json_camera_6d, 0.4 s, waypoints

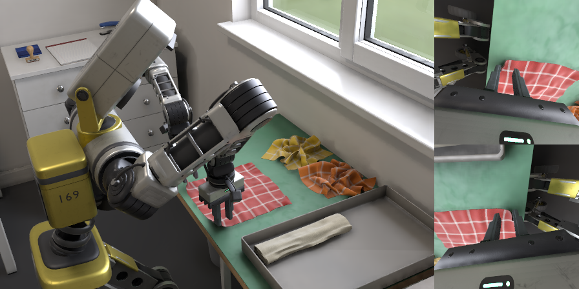R 16 191 1337, 5 83 56, -79 37 -48, 26. L -81 93 1509, 15 86 49, 89 -33 30, 26. Base. Camera 875, -5 -86 -50
{"right": {"position": [0.016, 0.191, 1.337], "rotation": [0.608, 0.417, -0.676, -0.793, 0.370, -0.484], "gripper": 0.026}, "left": {"position": [-0.081, 0.093, 1.509], "rotation": [-0.422, -0.391, 0.818, 0.894, -0.329, 0.304], "gripper": 0.026}, "base": [0.000, 0.000, 0.000]}

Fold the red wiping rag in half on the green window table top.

{"right": {"position": [0.006, 0.195, 1.334], "rotation": [0.610, 0.419, -0.672, -0.792, 0.341, -0.506], "gripper": 0.032}, "left": {"position": [-0.092, 0.097, 1.505], "rotation": [-0.424, -0.395, 0.815, 0.899, -0.296, 0.324], "gripper": 0.032}, "base": [0.000, 0.000, 0.000]}
